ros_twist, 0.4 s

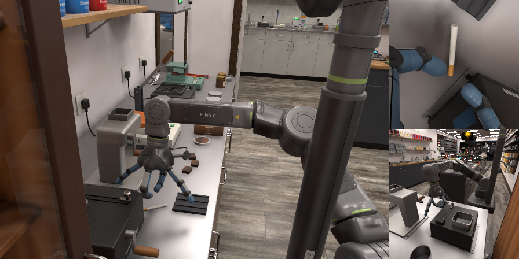R 251 511 49, -19 4 -98, -96 18 19, 29, tips 0 -22 133, 114 0 129, 1 22 132, -114 0 129. Camera -464 297 596, 90 13 -41, 16 -99 4

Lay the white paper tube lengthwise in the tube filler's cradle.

twist: {linear: {x: -0.007, y: -0.001, z: -0.027}, angular: {x: -0.01, y: 0.01, z: -0.01}}
gripper: {position: 0.029}
thumb: {thumb_x: 0.000, thumb_y: 0.000, thumb_z: 0.000}
index: {index_x: 0.000, index_y: 0.000, index_z: 0.000}
middle: {middle_x: 0.000, middle_y: 0.000, middle_z: 0.000}
ring: {ring_x: 0.000, ring_y: 0.000, ring_z: 0.000}
